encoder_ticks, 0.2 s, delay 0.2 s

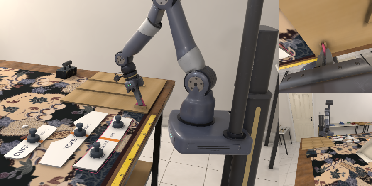R joints 30 33 107 -6 62 -10, 294 -157 36, -37 11 -92, -28 -96 0, 6. Torso joints 446. Base. Camera 381 1291 614, -5 -94 -35, -100 4 4
2387,2429,3268,1982,2751,1935,6,446,0,0,2048

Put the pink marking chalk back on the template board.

2387,2428,3267,1982,2752,1935,21,446,0,0,2048
